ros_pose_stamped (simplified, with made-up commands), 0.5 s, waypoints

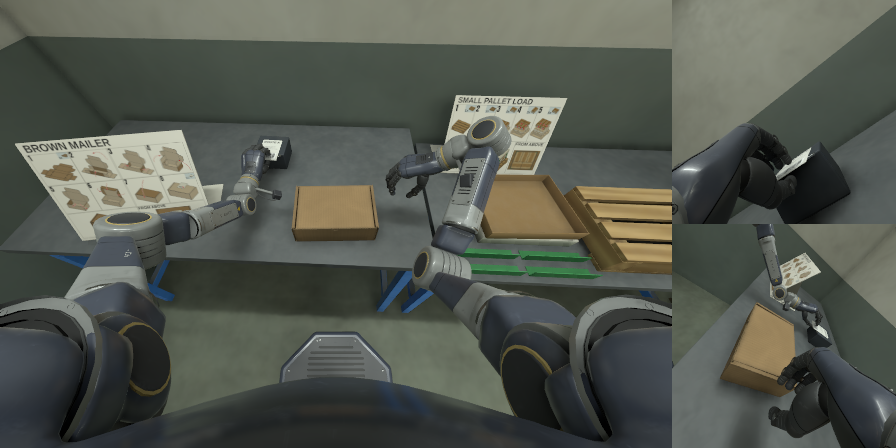R 529 -189 152, 2 10 -99, 24 96 10, 31, tips 15 23 124, 21 69 125, 4 70 125, -12 71 122, -28 72 109. L 755 255 79, 83 -7 -56, -56 5 -83, 16, tips 16 -33 123, 21 -63 125, 4 -65 125, -13 -65 122, -28 -68 109. Base. Head 0 57. Camera 104 0 647, 54 0 -84, 0 -100 0
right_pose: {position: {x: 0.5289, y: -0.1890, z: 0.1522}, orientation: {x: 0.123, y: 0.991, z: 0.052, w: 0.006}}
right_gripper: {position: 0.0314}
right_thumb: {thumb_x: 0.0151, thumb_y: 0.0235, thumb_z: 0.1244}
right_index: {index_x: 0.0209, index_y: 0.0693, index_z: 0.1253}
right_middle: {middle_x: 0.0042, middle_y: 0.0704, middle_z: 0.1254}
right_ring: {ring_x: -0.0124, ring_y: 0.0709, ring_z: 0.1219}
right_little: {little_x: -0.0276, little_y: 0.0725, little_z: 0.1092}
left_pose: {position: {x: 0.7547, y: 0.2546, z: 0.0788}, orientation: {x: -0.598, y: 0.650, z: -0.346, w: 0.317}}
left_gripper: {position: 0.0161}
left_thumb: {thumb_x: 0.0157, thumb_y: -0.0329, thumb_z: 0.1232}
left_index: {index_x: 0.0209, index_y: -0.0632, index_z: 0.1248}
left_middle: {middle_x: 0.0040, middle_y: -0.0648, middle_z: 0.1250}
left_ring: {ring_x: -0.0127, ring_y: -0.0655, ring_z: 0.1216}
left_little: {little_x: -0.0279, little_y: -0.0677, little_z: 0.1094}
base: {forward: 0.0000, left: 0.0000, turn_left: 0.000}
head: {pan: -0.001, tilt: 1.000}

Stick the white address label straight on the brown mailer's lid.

right_pose: {position: {x: 0.5292, y: -0.1889, z: 0.1519}, orientation: {x: 0.123, y: 0.991, z: 0.052, w: 0.005}}
right_gripper: {position: 0.0313}
right_thumb: {thumb_x: 0.0153, thumb_y: 0.0234, thumb_z: 0.1243}
right_index: {index_x: 0.0210, index_y: 0.0685, index_z: 0.1253}
right_middle: {middle_x: 0.0045, middle_y: 0.0711, middle_z: 0.1254}
right_ring: {ring_x: -0.0125, ring_y: 0.0708, ring_z: 0.1219}
right_little: {little_x: -0.0275, little_y: 0.0729, little_z: 0.1092}
left_pose: {position: {x: 0.7582, y: 0.2543, z: 0.0786}, orientation: {x: -0.598, y: 0.649, z: -0.346, w: 0.318}}
left_gripper: {position: 0.0137}
left_thumb: {thumb_x: 0.0150, thumb_y: -0.0351, thumb_z: 0.1230}
left_index: {index_x: 0.0209, index_y: -0.0623, index_z: 0.1248}
left_middle: {middle_x: 0.0040, middle_y: -0.0630, middle_z: 0.1250}
left_ring: {ring_x: -0.0127, ring_y: -0.0624, ring_z: 0.1216}
left_little: {little_x: -0.0279, little_y: -0.0647, little_z: 0.1094}
base: {forward: 0.0001, left: 0.0000, turn_left: 0.000}
